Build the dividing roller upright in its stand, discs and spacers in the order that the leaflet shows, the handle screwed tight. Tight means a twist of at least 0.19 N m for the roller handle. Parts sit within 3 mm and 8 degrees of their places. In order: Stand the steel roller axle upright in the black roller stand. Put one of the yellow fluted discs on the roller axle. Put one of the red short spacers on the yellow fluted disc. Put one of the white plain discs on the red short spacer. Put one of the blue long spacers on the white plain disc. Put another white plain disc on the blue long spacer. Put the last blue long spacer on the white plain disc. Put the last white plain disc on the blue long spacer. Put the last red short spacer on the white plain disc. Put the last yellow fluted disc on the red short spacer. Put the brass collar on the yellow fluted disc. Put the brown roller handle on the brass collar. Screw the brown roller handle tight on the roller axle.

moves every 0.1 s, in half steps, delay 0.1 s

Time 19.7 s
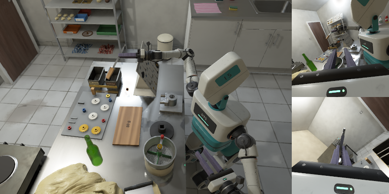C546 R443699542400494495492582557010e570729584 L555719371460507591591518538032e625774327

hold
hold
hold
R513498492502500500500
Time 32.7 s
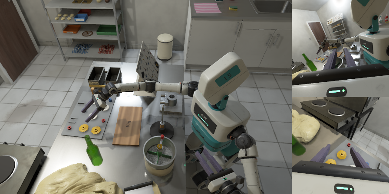C546 R385767462428559463455501589085e496751520 L555719371460507591591518538032e625774327

R475594505502514498500
R483570504502510500500
R492542501502506500500
R496520501
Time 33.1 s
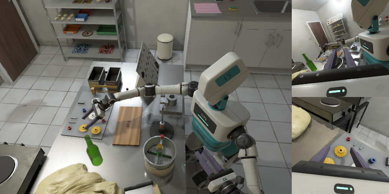C546 R380785463426560470463500593085e496758517 L555719371460507591591518538032e625774327

R498510500
hold
R500502500
hold
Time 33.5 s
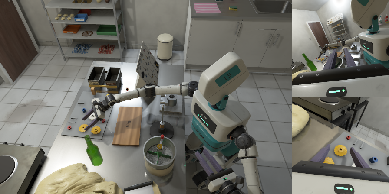C546 R380787463426560471463500593085e496759516 L555719371460507591591518538032e625774327

hold
R496508499
R490516499
R484530498
R480538495
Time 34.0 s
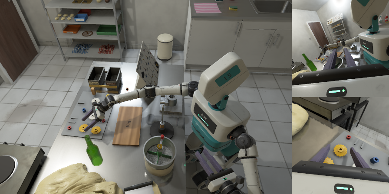C546 R378789463426560471463500593085e496759514 L555719371460507591591518538032e625774327

R482534498500502500500
R488522498
R494510499
hold
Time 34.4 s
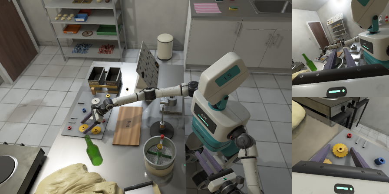C546 R375796462426560471464500593085e496760508 L555719371460507591591518538032e625774327

hold
R500498500500500500460
R500500500500500500460
R500500500500500500460
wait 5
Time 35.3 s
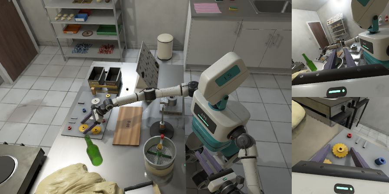C546 R375796462426560471464500593085e496759507 L555719371460507591591518538032e625774327

R500500500500500500460
R500500500500500500490
R500498500500500500490
R500486500500496500490
R502466498500492500500
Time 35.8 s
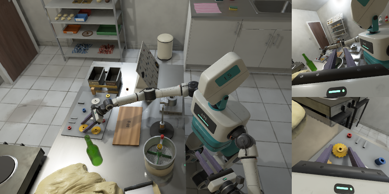C546 R375796462426560471464500593065e496759507 L555719371460507591591518538032e625774327

R508438499500486500500
R514414498500480500500
R527400497500476500500
R536398499500474500500
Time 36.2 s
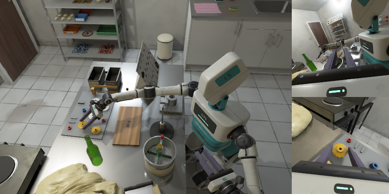C546 R376783462429560464454500589065e495754509 L555719371460507591591518538032e625774327

R548400500500474500500
R558404501500474498500
R566408504500474498500
R574414504498474500500
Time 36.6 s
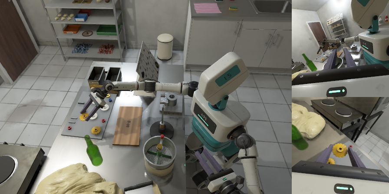C546 R387761462437560451438499579065e496747518 L555719371460507591591518538032e625774327

R580420506498476500500
R584424507500478498500
R588430505500478498500
R592434506500478498500
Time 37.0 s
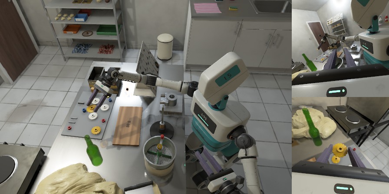C546 R404743464446560440425499567065e498744528 L555719371460507591591518538032e625774327

R595438510500478498500
R598442509500478498500
R600446507500476498500e511494524
R604452505500474498500
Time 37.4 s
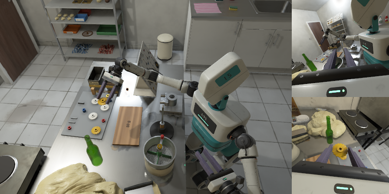C546 R424729466457560433416499554065e501741537 L555719371460507591591518538032e625774327

R608460504500472498500
R610464504500470498500
R615472501500466498500
R617480499498464498500
